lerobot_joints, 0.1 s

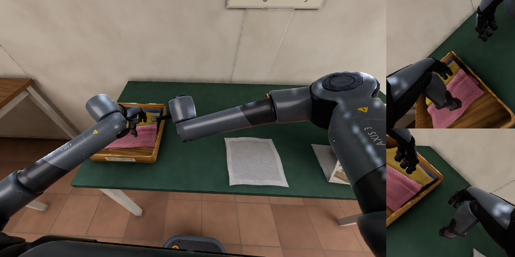R joints 88 31 -100 102 44 -63 100, 563 95 126, 1 1 -100, 99 15 1, 67, tips 16 5 124, 27 88 125, 6 89 125, -16 89 121. L joints 9 59 -23 123 34 -69 42, 543 271 125, -1 0 -100, -100 7 1, 67, tips 16 -5 123, 27 -89 124, 6 -89 124, -16 -89 121. Torso joints 699. Base. Head 4 50. Camera 127 5 630, 64 5 -77, 7 -100 0
{"right_j1.pos": 87.5, "right_j2.pos": 30.7, "right_j3.pos": -99.5, "right_j4.pos": 101.8, "right_j5.pos": 43.6, "right_j6.pos": -63.1, "right_j7.pos": 100.3, "right_grip.pos": 70, "right_thumb_x.pos": 16.5, "right_thumb_y.pos": 4.7, "right_thumb_z.pos": 123.9, "right_index_x.pos": 27.4, "right_index_y.pos": 88.3, "right_index_z.pos": 124.6, "right_middle_x.pos": 5.6, "right_middle_y.pos": 88.6, "right_middle_z.pos": 124.7, "right_ring_x.pos": -16.3, "right_ring_y.pos": 88.6, "right_ring_z.pos": 121.1, "left_j1.pos": 9.3, "left_j2.pos": 58.5, "left_j3.pos": -22.7, "left_j4.pos": 122.8, "left_j5.pos": 34.0, "left_j6.pos": -68.7, "left_j7.pos": 41.6, "left_grip.pos": 70, "left_thumb_x.pos": 16.2, "left_thumb_y.pos": -5.1, "left_thumb_z.pos": 123.4, "left_index_x.pos": 27.4, "left_index_y.pos": -88.6, "left_index_z.pos": 124.4, "left_middle_x.pos": 5.6, "left_middle_y.pos": -88.7, "left_middle_z.pos": 124.3, "left_ring_x.pos": -16.4, "left_ring_y.pos": -89.0, "left_ring_z.pos": 120.8, "t1.pos": 699.4, "forward.pos": 0.0, "left.pos": 0.0, "turn_left.pos": 0.0, "pan.pos": 4.1, "tilt.pos": 50.0}

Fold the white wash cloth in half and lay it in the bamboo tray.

{"right_j1.pos": 87.2, "right_j2.pos": 37.8, "right_j3.pos": -101.2, "right_j4.pos": 108.6, "right_j5.pos": 41.4, "right_j6.pos": -62.2, "right_j7.pos": 101.1, "right_grip.pos": 70, "right_thumb_x.pos": 16.6, "right_thumb_y.pos": 4.6, "right_thumb_z.pos": 123.9, "right_index_x.pos": 27.6, "right_index_y.pos": 88.5, "right_index_z.pos": 124.6, "right_middle_x.pos": 5.6, "right_middle_y.pos": 88.5, "right_middle_z.pos": 124.7, "right_ring_x.pos": -16.6, "right_ring_y.pos": 88.8, "right_ring_z.pos": 121.1, "left_j1.pos": 12.0, "left_j2.pos": 55.3, "left_j3.pos": -27.4, "left_j4.pos": 124.8, "left_j5.pos": 29.6, "left_j6.pos": -72.2, "left_j7.pos": 45.3, "left_grip.pos": 70, "left_thumb_x.pos": 16.3, "left_thumb_y.pos": -4.7, "left_thumb_z.pos": 123.4, "left_index_x.pos": 27.8, "left_index_y.pos": -88.8, "left_index_z.pos": 124.4, "left_middle_x.pos": 5.6, "left_middle_y.pos": -88.9, "left_middle_z.pos": 124.3, "left_ring_x.pos": -16.7, "left_ring_y.pos": -88.2, "left_ring_z.pos": 120.8, "t1.pos": 699.7, "forward.pos": 0.0, "left.pos": 0.0, "turn_left.pos": 0.0, "pan.pos": 4.2, "tilt.pos": 50.0}
